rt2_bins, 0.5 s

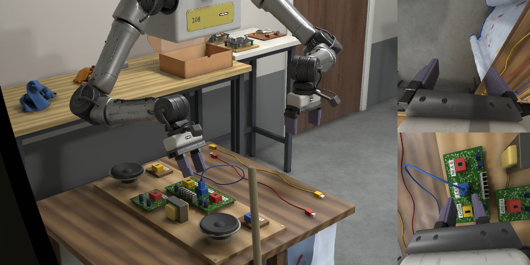R 481 -418 76, 50 -1 -86, -2 -100 0, 34. L 517 -22 106, 0 0 -100, 0 -100 0, 94. Base. Camera 1651 -1389 807, -71 60 -38, 65 76 -2

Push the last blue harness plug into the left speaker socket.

0 96 142 172 131 199 128 163 128 128 128 128 128 128 0 128 128 128
